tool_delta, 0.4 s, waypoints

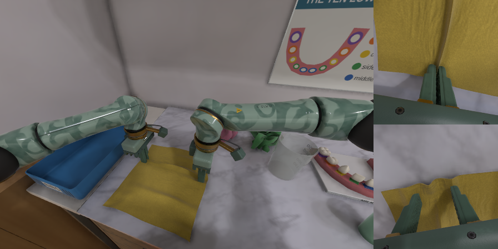R 54 386 271, 0 100 1, -31 1 -95, 46. L -157 404 339, 0 100 1, -30 1 -95, 3. Base. Head 2 36. Camera 418, 0 59 81, 100 0 0

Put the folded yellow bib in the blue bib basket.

R500504522 L499500502500500500503 B500500500
